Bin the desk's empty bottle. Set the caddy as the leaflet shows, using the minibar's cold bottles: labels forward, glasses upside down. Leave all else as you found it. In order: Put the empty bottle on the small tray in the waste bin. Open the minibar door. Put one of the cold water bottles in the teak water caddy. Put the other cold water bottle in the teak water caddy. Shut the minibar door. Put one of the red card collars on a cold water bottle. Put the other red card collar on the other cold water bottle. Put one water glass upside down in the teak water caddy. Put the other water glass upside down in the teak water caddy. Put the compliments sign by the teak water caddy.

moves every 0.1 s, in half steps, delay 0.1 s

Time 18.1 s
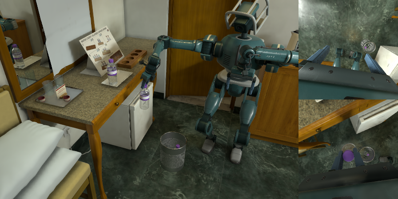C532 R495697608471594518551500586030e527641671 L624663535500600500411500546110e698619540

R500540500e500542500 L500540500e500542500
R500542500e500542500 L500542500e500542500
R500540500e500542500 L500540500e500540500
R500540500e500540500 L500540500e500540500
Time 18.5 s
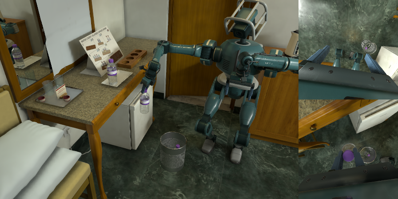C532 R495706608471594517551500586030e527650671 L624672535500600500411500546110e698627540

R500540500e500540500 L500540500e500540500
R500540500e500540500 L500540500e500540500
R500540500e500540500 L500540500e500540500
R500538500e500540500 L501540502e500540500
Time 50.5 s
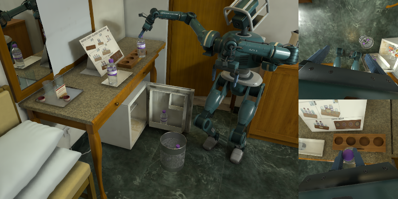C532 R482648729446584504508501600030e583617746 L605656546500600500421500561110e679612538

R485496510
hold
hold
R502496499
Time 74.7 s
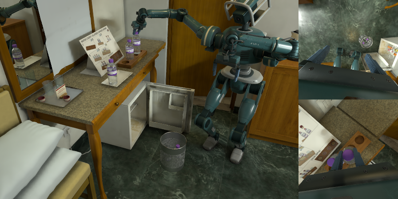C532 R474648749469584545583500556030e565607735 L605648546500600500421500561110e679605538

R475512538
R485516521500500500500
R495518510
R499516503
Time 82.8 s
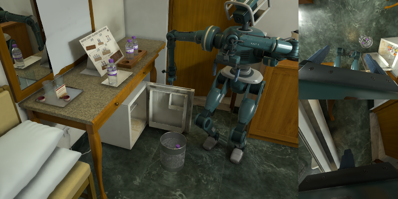C532 R556772754507594533534467588000e549645726 L605648545500600500421500561110e679604538

hold
hold
hold
hold
R500498488501502497500
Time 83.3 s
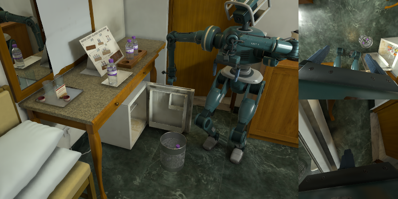C532 R556774754507594533534467588000e550648726 L605648545500600500421500561110e679604538

R499498477500502496500
R495498463497502492500
R493500452496502491500
R485500433494504487500
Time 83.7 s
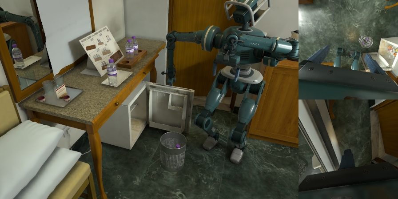C532 R555773749511594533533466588000e549647725 L605648546500600500421500561110e679604538

R477502420493504485500
R468502414490504485500
R461504413489502486500
R453504421487502487500
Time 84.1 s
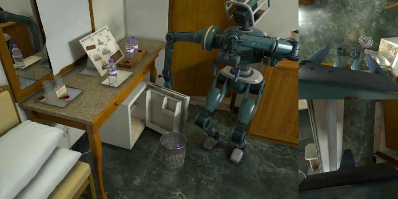C532 R550773733521594528532467589000e548647724 L605648545500600500421500561110e679604538

R447502425486504490500
R438502430482504498500
R432502435478502510500
R426500445476500525500
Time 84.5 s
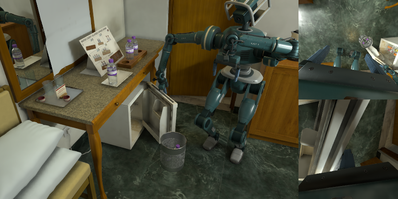C532 R538773718525595516533476591000e547650721 L605648545500600500421500561110e679604538

R425500458476500537500
R428500470482498542500
R432500475489498545500
R439498480494500539500
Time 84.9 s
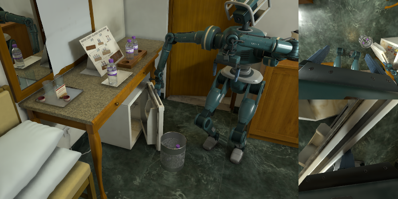C532 R523774710500600502535498594000e547649722 L605648545500600500421500561110e679604538

R451498487499500532500
R459500491501500528500
R457500492503500527500
R447500496507502526500
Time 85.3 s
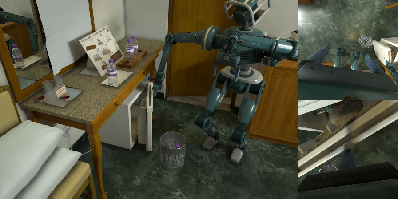C532 R513773707477597501534507594000e547649722 L605648545500600500421500561110e679604538

R446498497510502522500
R454498499508502516500
R468498499507500507500
R472500501507500503500
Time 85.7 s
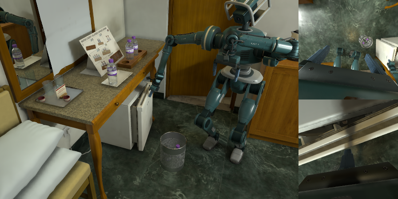C532 R504773706465593506535507594000e547653721 L605648545500600500421500561110e679604538

R475500502506502501500
R479500501504502500500
R484498501
hold
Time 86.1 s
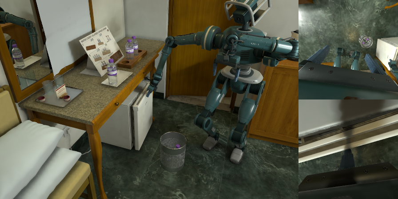C532 R499773706464593510535503594000e547655719 L605648545500600500421500561110e679604538

hold
hold
R498502501
R494502502502500499500
R492500503
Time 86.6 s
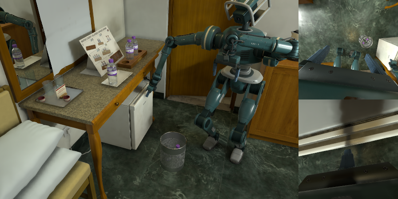C532 R498773706464593510535503594000e547655719 L605648545500600500421500561110e679604538

R489500502504500500500
R491500504
R489502502
R488500503502500499500
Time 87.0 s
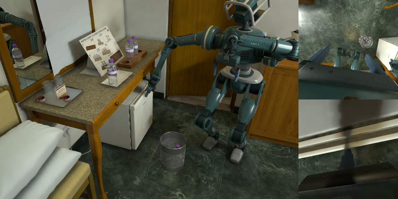C532 R496774707465593512535501594000e547656718 L605648545500600500421500561110e679604538

R488500503
R500500500500500500500
R500500500501500502500
hold
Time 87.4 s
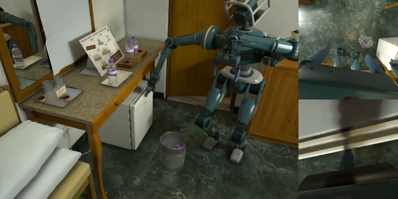C532 R496774707466593513535500594000e546657717 L605648545500600500421500561110e679604538

hold
hold
hold
R511494495
R525488491
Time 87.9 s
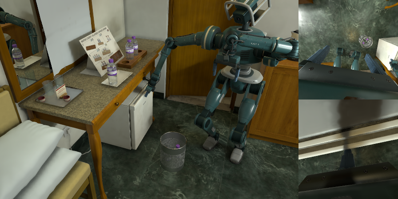C532 R496774707465593513535500594000e546657717 L605648545500600500421500561110e679604538

R541476486
R551462479
R554434472500502500500
R548410467500504500500
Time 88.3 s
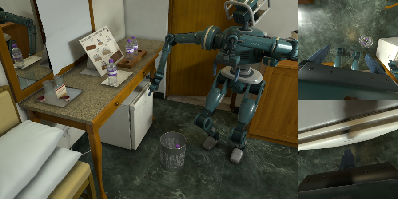C532 R505767703465593514535499594000e547651720 L605648545500600500421500561110e679604538

R531392463500508500500
R515384457499510498500
R507380452498510497500
R508382454498512497500
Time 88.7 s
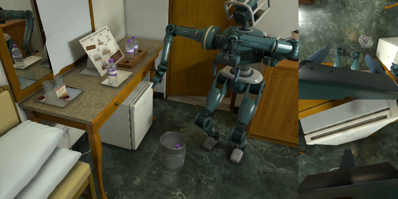C532 R511744695466593515540500591000e548633725 L605648545500600500421500561110e679604538

R508380454498512497500
R507380452498512497500
R507380452498512497500
R507382452498512497500
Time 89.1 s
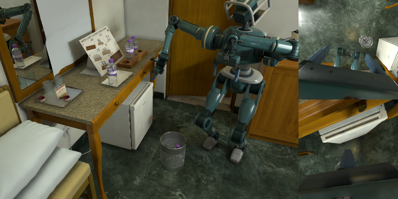C532 R513719686469594517548500588000e552619727 L605648545500600500421500561110e679604538

R509380451498510497500e521476515
R510382453498510497500
R508390457498510497500
R507406462498510497500
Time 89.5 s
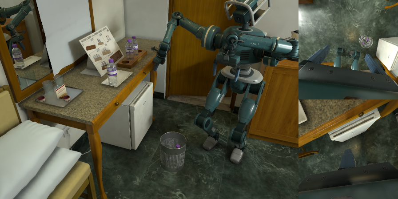C532 R515695676471594518554500584000e556613730 L605648545500600500421500561110e679604538

R503432472498508497500
R502458482
R502482492
hold
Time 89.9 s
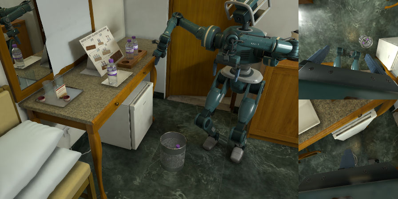C532 R516682671473595518558500582000e556613730 L605648545500600500421500561110e679604538

R499498498
R499500498
hold
B502503499
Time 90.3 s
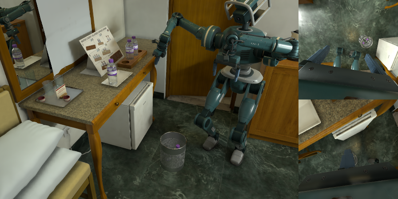C532 R515682671474595518558500582000e556614730 L605648545500600500421500561110e679604538

B505507497
B510512494
B514517492
B517522490
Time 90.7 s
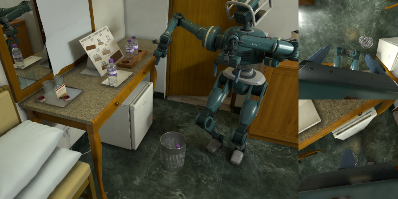C532 R517682669474595518559500581000e557614727 L605648542500600500422500562110e679604535

B520527488
B523530486
B526533485
B528535485
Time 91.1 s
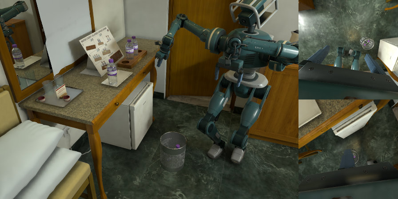C532 R521682660474595520561500579000e563614718 L604648530500600500424500565110e678604522

B529537483
B530538483
B530538483
B529537483
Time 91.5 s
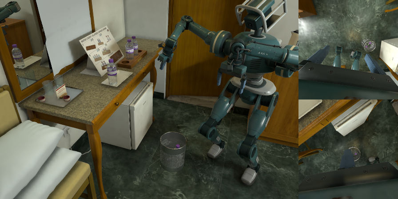C532 R526682647475595521565500576000e571614704 L603648514500600500427500568110e676604502

B529536483
B527534484
B525532486
B522529487
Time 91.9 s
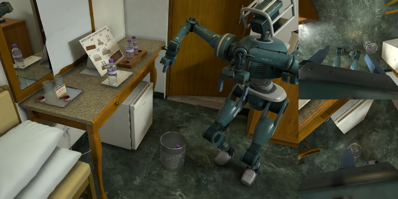C532 R530682635476595522569500573000e578614689 L601648498500600500430500572110e673604483

B519525489
B516520490
B513516493
B509511495
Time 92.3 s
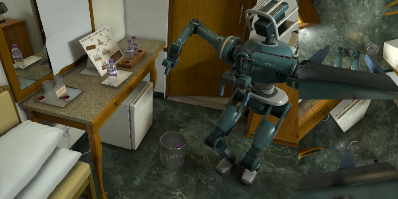C532 R533682627477595523571500570000e582614679 L599648488500600500433500574110e671604469

B504506498
B503501499
B508500498
B517500496
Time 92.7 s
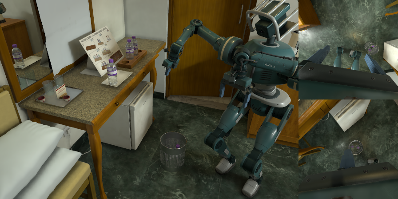C532 R533682625477595523571500570000e583614676 L598648486500600500433500574110e670604465

B527500494
B535500493
B543501492
B550501490
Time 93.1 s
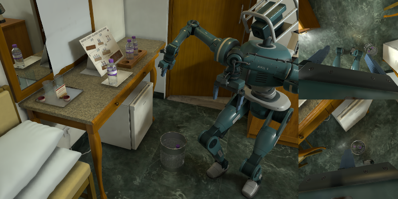C532 R525682620478595523573500569000e577614671 L588648479500600500435500576110e660604459

B556501488
B561500487
B565500487
B569500486
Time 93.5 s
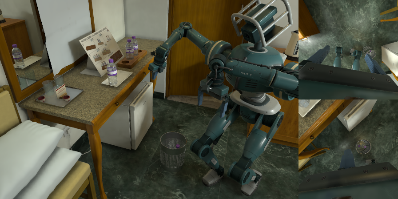C532 R508682609478595524575500566000e563614659 L566648466500600500437500578110e640604444

B572500485
B573500485
B573500485
B573500485
